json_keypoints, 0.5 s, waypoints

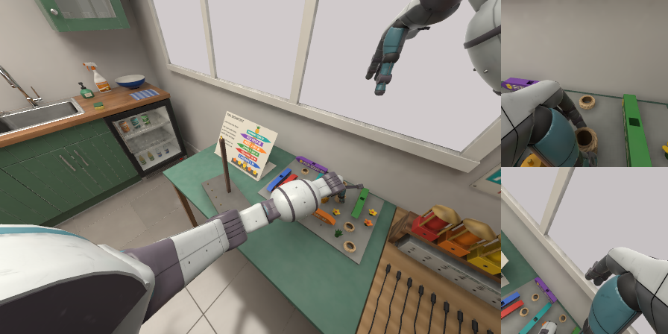R 722 -103 615, 0 0 -100, 100 0 0, 119, tips 21 -14 152, 30 130 154, 6 130 155. L 802 -203 56, 8 -46 -88, -99 -17 0, 22, tips 22 -28 153, 23 -87 154, 9 -54 89. Base. Head 22 43. Camera 134 31 752, 68 27 -68, 37 -93 0
{"right": {"points": [722.6, -103.0, 734.9, 652.9, -103.4, 615.0, 791.9, -103.3, 614.8], "thumb": [21.3, -13.6, 151.9], "index": [30.0, 129.6, 153.6], "middle": [5.7, 130.3, 154.5]}, "left": {"points": [792.5, -147.8, 161.8, 781.4, -206.8, 55.9, 822.5, -199.6, 55.8], "thumb": [21.7, -28.4, 153.0], "index": [22.5, -87.5, 154.4], "middle": [8.6, -53.6, 89.4]}, "base": [0.0, 0.0, 0.000], "head": [0.384, 0.749]}

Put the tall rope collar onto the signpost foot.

{"right": {"points": [722.5, -103.3, 735.9, 652.9, -103.3, 616.0, 791.9, -103.3, 615.9], "thumb": [21.2, -13.5, 151.9], "index": [30.0, 129.5, 153.6]}, "left": {"points": [777.2, -121.9, 247.6, 773.3, -179.6, 141.6, 800.2, -174.9, 141.5], "thumb": [22.6, -42.2, 150.0], "index": [24.2, -73.7, 151.4], "middle": [8.6, -54.0, 82.8]}, "base": [0.6, 0.5, 0.000]}
